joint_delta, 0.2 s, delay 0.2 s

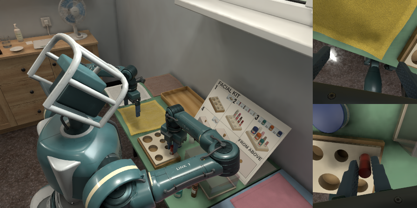R joints 101 21 -101 105 -82 80 -109, 400 -28 63, 0 0 -100, 20 -98 0, 22. L joints 98 67 -85 125 99 -98 58, 360 265 126, 0 0 -100, 0 -100 0, 110. Torso joints 253. Base. Camera -69 -556 823, 47 66 -59, 82 -58 1

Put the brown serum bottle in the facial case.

R506501506500508506499511 B500500500
